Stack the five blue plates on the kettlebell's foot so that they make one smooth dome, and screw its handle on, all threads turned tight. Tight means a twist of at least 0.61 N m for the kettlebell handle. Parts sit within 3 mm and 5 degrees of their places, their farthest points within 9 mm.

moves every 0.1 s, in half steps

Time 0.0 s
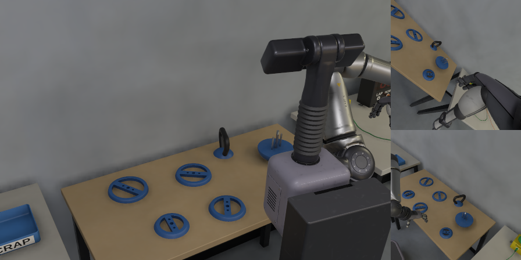C530 R653676561500600500466500594081t513490603i518589604m503590605r489590602e592616535

R498498500
B501500502
B503500508
B506499517
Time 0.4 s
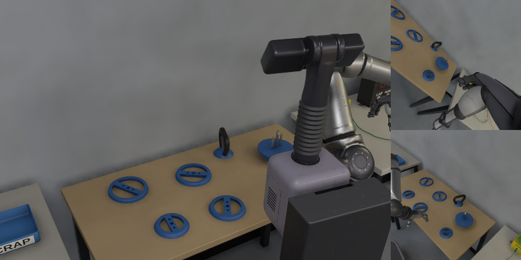C530 R652676563500600500464500593081t513490603i518589604m503590605r489590602e592616536

B508499526
B511499535
B514499543
B517498551
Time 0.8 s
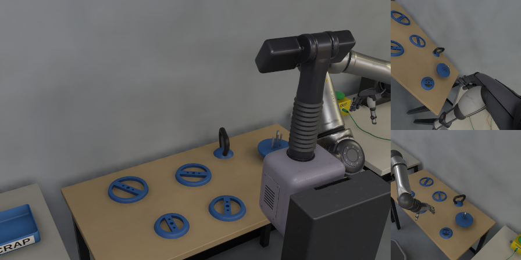C530 R639676575500600500455500589081t513490603i518589604m503590605r489590602e583616541

B519498558
B521498564
B523498570
B525498575
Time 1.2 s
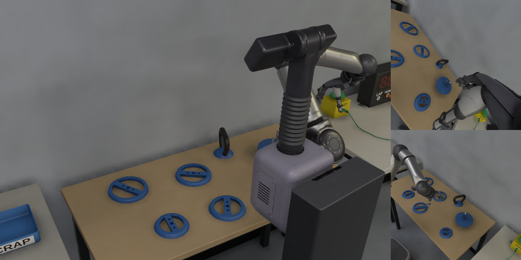C530 R614676594500600500439500579081t513490603i518589604m503590605r489590602e566616550

B527498580
B528499583
B528499585
B528499586
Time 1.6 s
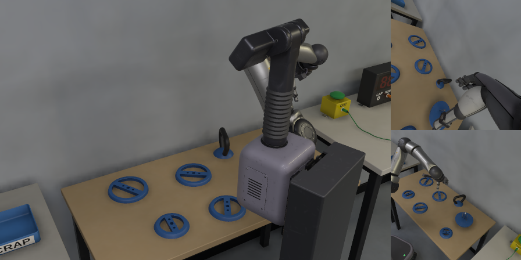C530 R577676611500600500422500562081t513490603i518589604m503590605r489590602e542616556

B529498587
B529498587
B528498586
B527498584
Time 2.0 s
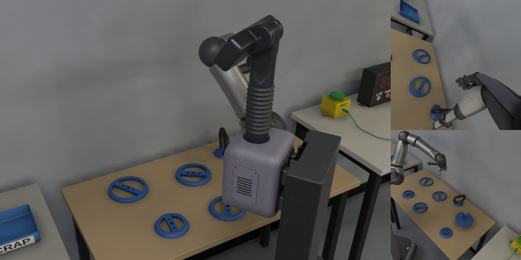C530 R536676619500600500409500541081t513490603i518589604m503590605r489590602e515616557

B527498581
R502498495 B525498577
B524499572
B522499566
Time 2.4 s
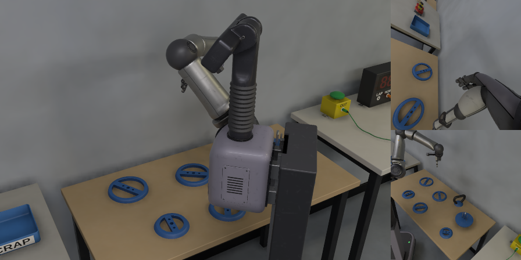C530 R499676616500600500402500520081t513490603i518589604m503590605r489590602e492616552

B520499560
B517498553
B515498546
B512499538
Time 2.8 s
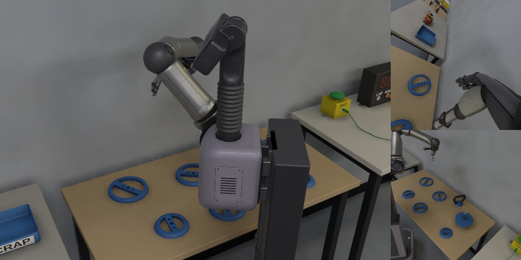C530 R475676610500600500400500506081t513490603i518589604m503590605r489590602e476616545

B509499529
B506499520
B504499511
hold
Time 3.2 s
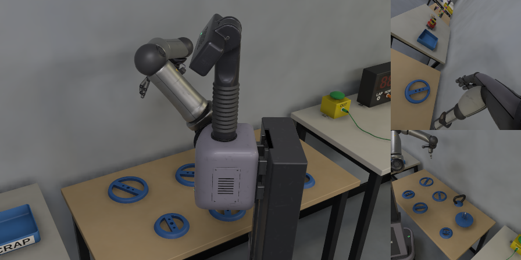C530 R467676607500600500400500501081t513490603i518589604m503590605r489590602e470616541

hold
hold
hold
hold
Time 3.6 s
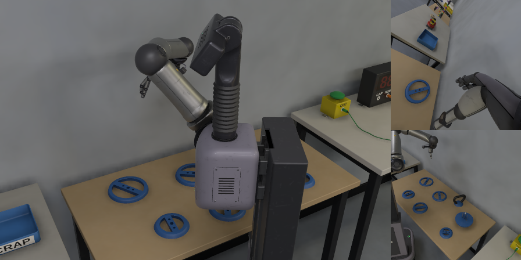C530 R467676607500600500400500501081t513490603i518589604m503590605r489590602e470616541

hold
E495500
E477500
E448500
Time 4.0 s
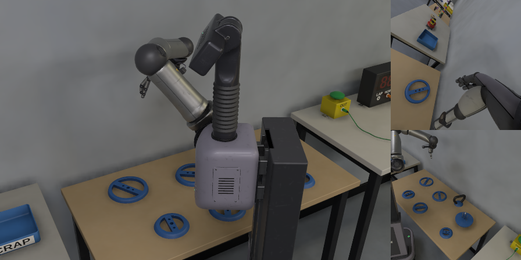C530 R467676607500600500400500501081t513490603i518589604m503590605r489590602e470616542

E414499
E383499
E359499
E344499
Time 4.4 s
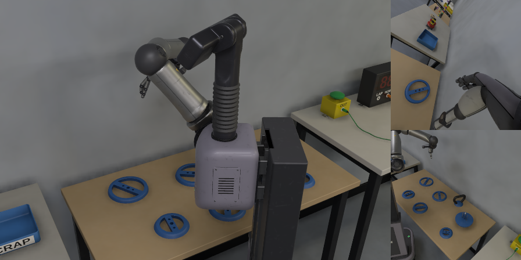C530 R467676607500600500400500501081t513490603i518589604m503590605r489590602e470616542

E338499
E344498
E359498
E385499
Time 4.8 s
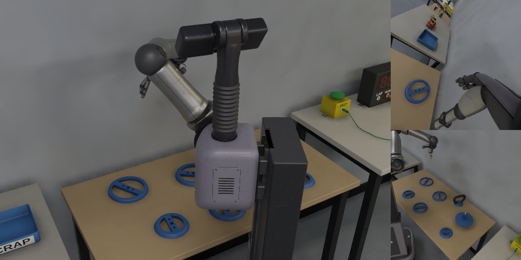C530 R467676607500600500400500501081t513490603i518589604m503590605r489590602e470616542

E417499
hold
hold
hold
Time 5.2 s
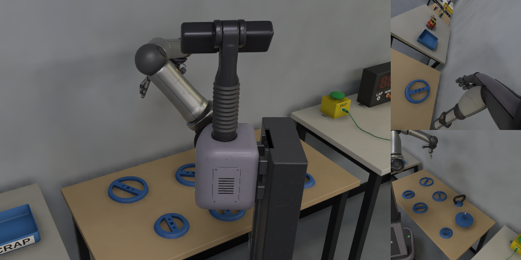C530 R467676607500600500400500501081t513490603i518589604m503590605r489590602e470616541

hold
hold
hold
hold
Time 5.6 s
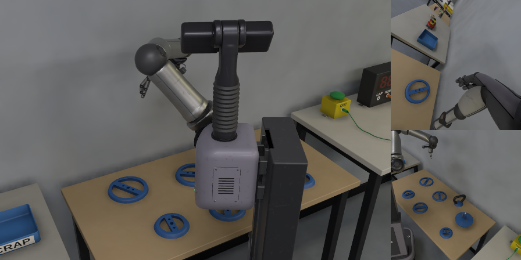C530 R467676607500600500400500501081t513490603i518589604m503590605r489590602e470616541

R496510496500496500500t500505501i500495501m500494500r500494500
R490526495500490500500t500512501i500488501m500488500r500488500
R483548493498482500500t500512501i500487501m500488500r500488500
R475568492496476500500t500512500i500489500m500488500r500489500
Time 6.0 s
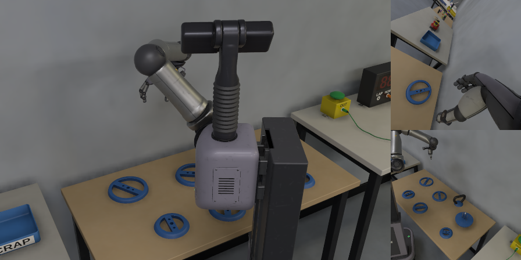C530 R465681607500600499400500494063t513501605i518576606m503578605r490578602e470617543

R467586491496468500500t500511500i500489500m500488500r500488500
R463600489496464500500i500494500m500492500r500493500
R459608489496460500500t500509500i500496500m500498500r500494500
R459612487496460500500t500502500i500497500m500497500
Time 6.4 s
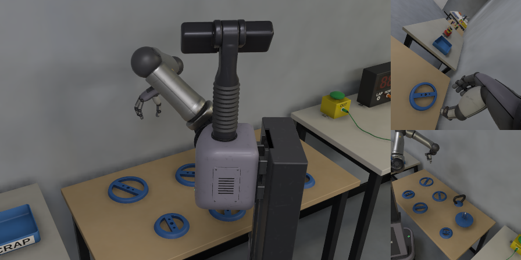C530 R459697606501600497403500474044t513512605i518568606m503569605r490568602e466621550

R457612486496458500500t500502500i500498500m500498500r500497500
R457612486496458500500t501514498i500491499m500494499
R459612487496460498500t500501500i500498500m500498500
R459614487496460498500
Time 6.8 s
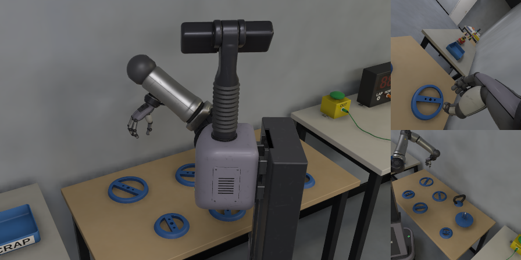C530 R452717604503600494413500452033t513518604i518563605m503565605r490566602e461631559

R461614487496460498500i500503500
R461614489498462498500
R461614489498462498500t500499500
R461614487498462498500
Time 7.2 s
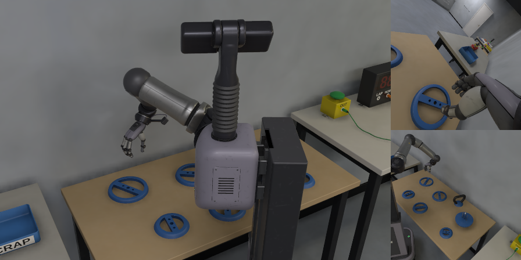C530 R445736602506600494426501433039t513514605i518565605m503565605r490566602e457644565

R461614487498462498500
R461614487498462498500
R463608489498464498500
R467600489498468498500
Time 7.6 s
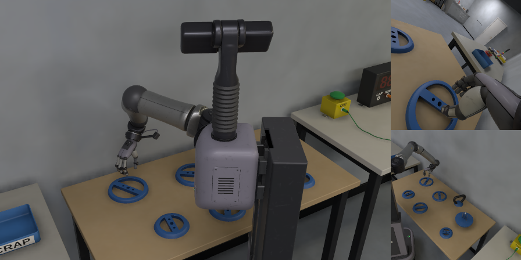C530 R439755600510599494442501418039t513514605i518565605m503565605r490566602e454661569

R477586492498476500500
R485572493498484500500
R492552495500490500500
R498536498
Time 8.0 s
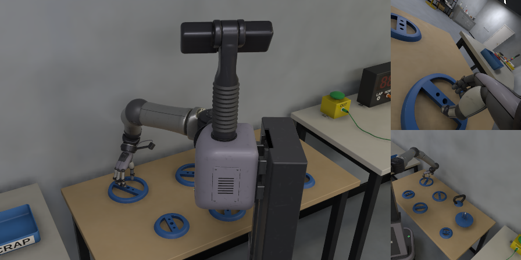C530 R436767599511599494450500413039t513514605i518565605m503565605r490566602e455674571

R500518498
hold
R500500498
hold
